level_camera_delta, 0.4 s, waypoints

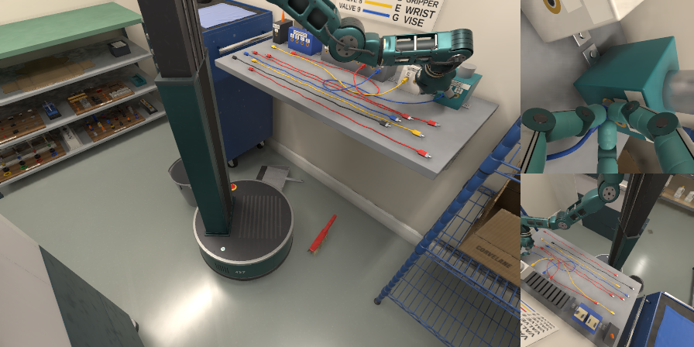R 586 454 793, 69 63 36, 72 -55 -42, 4, tips 0 -10 149, 8 5 153, -10 6 150. Base. Camera 1391, -2 72 69, 100 3 0

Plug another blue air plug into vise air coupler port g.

R491491491500500500504t500497501i502501500m498501500 B500500499
